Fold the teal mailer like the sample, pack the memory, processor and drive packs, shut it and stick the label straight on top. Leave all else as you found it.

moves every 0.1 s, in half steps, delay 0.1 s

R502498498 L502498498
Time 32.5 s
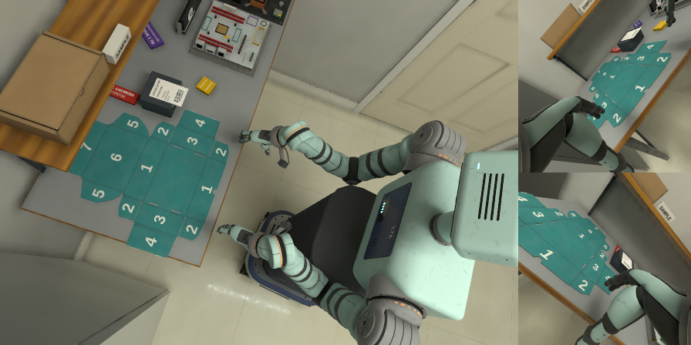C570 R542752350500600500409500542081t513490603i518589604m503590605e625747332 L528745276500600500591500458081t513510603i518411604m503410605e595748236

Le492502490
Le479504475
Le473504470
hold
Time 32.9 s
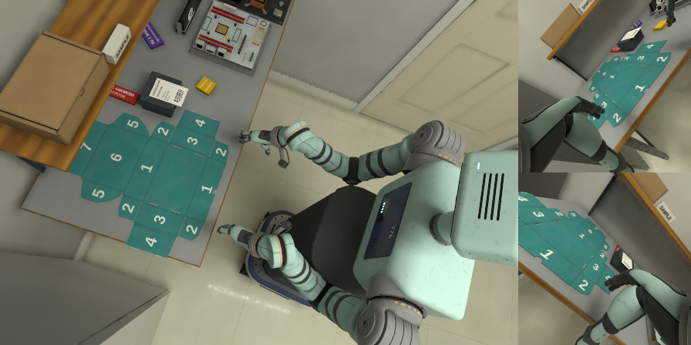C570 R542752350500600500409500542081t513490603i518589604m503590605e625747332 L528745276500600500591500458081t513510603i518411604m503410605e593749233

hold
R502496500 L502496500
hold
hold
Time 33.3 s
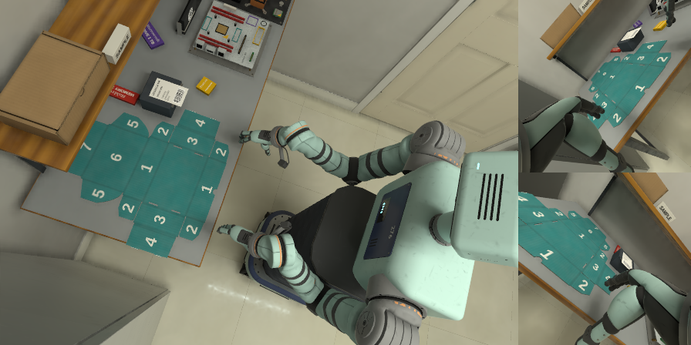C570 R542752350500600500409500542081t513490603i518589604m503590605e625747332 L528745276500600500591500458081t513510603i518411604m503410605e591749231

hold
B502493506
B507479517
B512466527
B514458533
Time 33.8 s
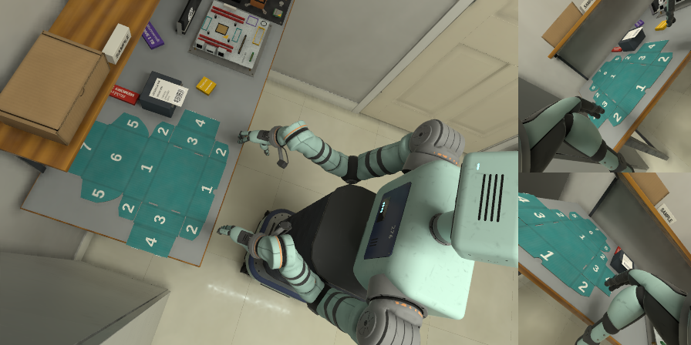C570 R540751350500600501408500540081t513490603i518589604m503590605e624747336 L528745276500600501592500460081t513510603i518411604m503410605e592749235

B514459533
B511468525
B506483513
hold
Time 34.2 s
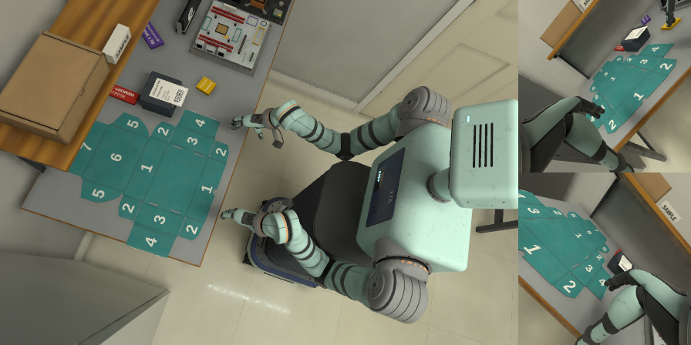C570 R535753364500600499405501531081t513490603i518589604m503590605e619747353 L530745289500600499595500469081t513510603i518411604m503410605e597749250

hold
hold
hold
hold
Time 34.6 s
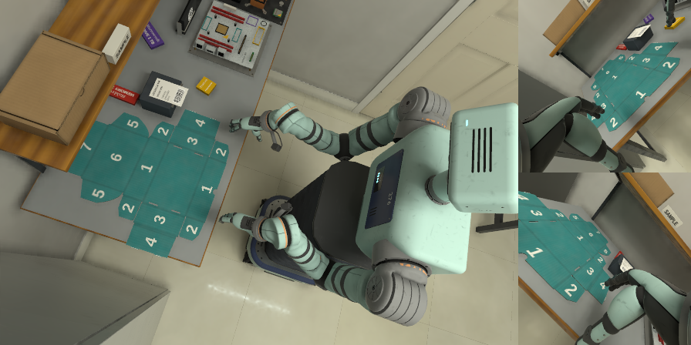C570 R534751360500600501405500530081t513490603i518589604m503590605e619747354 L529745285500600501595500470081t513510603i518411604m503410605e598749250

hold
hold
hold
R458490508507498495500e457482542 L459498492498502500500e446494477
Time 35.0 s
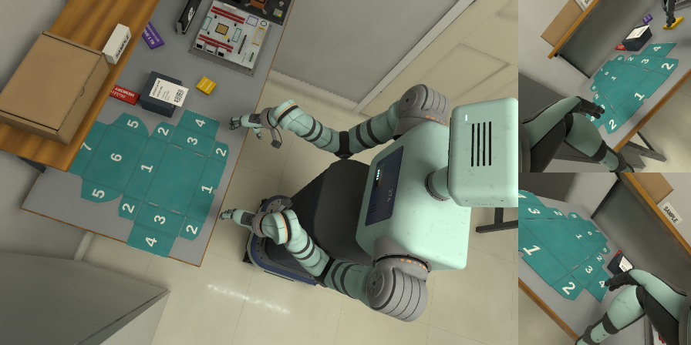C570 R534752363500600500405500530081t513490603i518589604m503590605e619747354 L529745288500600500595500469081t513510603i518411604m503410605e597749251

R413486525512498490500e413458584 L418498493496504499500e394484450
R397484534514498491500e403440595 L399498496496506499500e381472435
R395484536514498491500e407426587 L397498495496506499500e389462443
R399482537514498491500e408412573 L402494492496504499500e409460467
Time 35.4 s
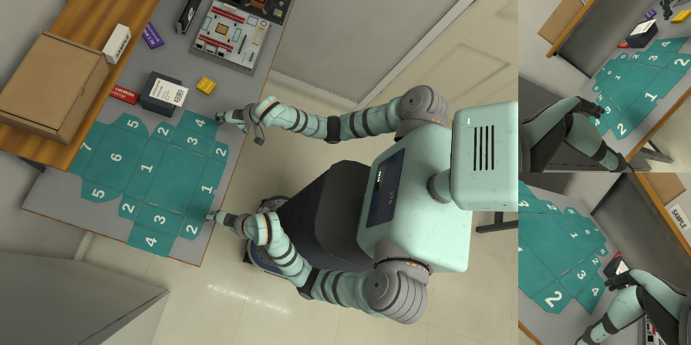C570 R520750367506599508404504529081t513490603i518589604m503590605e604739368 L515745286501600497594498467081t513510603i518411604m503410605e579746241

R403478535514498491500e410408541 L406492491496504501500
R405478534514496493500e413406509 L408494491496506501500
R410480531513496495500 L406494491496506501500
R445486519509498498500 L404494493496506501500
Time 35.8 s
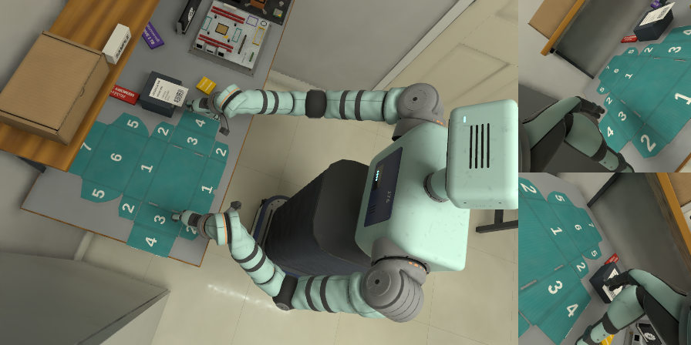C570 R497747375515597519404509528081t513490603i518589604m503590605e583719377 L493745285502600493593495463081t513510603i518411604m503410605e561736237

L404496493496506499500
R500496500 L405496495496504501500
R504496501 L405494495495504503500
L405494495496506501500
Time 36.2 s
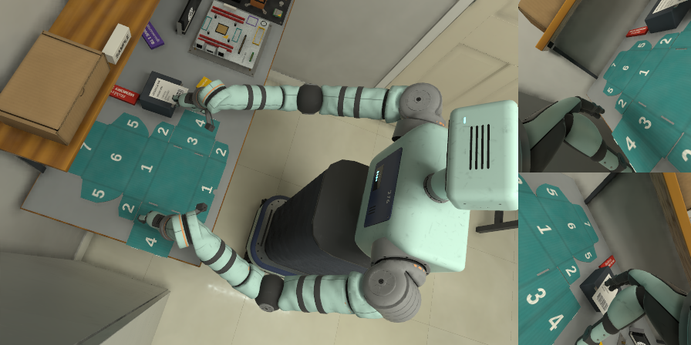C570 R490746378516596523404509528081t513490603i518589604m503590605e578711375 L471745283503599489591493460081t513510603i518411604m503410605e547724239

L409494494496506501500
L446496495
L484496497
L502496498500500502500
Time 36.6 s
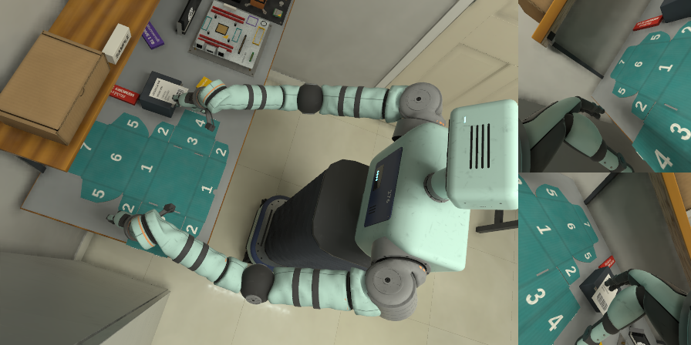C570 R489746378516596523404509528081t513490603i518589604m503590605e578711375 L453744282503599486590491457081t513510603i518411604m503410605e537709244

hold
L504496501
hold
R504496501
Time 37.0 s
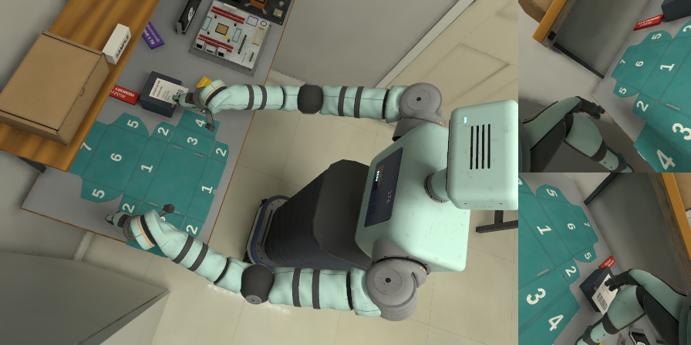C570 R490746378515596523404509528081t513490603i518589604m503590605e578711375 L453744281503599486590491457081t513510603i518411604m503410605e537709244

R504494501
hold
hold
hold
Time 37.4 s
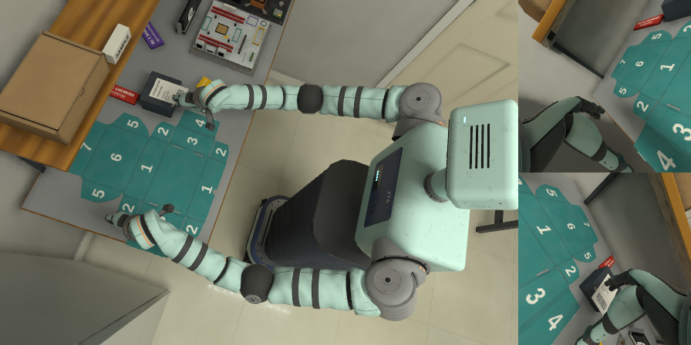C570 R490746378515596523404509528081t513490603i518589604m503590605e578711376 L452744282503599486590491457081t513510603i518411604m503410605e537709244

R504502501 L502500498
R504514501e496520489 L502514500e497514505
R504528501500500498500e495542483 L504528501e496538507
R502542500e493556484 L504542501e497552505
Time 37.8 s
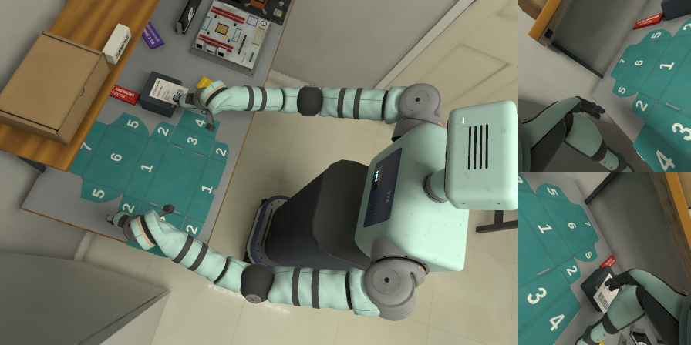C570 R490748378516596522404509528081t513490603i518589604m503590605e578713375 L453747281503599486590491457081t513510603i518411604m503410605e537711244

R500550500e495560485 L500550500e497554505
R502548500e497558487 L502546500500500500500e495552505
R504538499e496554489 L504538501e495550503
R504532501e494550491 L504532499e493548503
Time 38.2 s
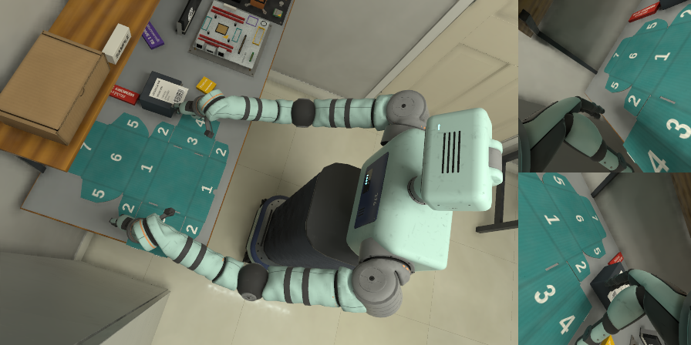C570 R490760378517596523404510528081t513490603i518589604m503590605e578727371 L452759281503599486590491457081t513510603i518411604m503410605e537723245

R504532501e494550491 L504532499e493548505
R504534499e494552491 L504534501e493548505
R502534498e492552488 L502534500e493548505
R502532500e491552486 L502532500e491548504
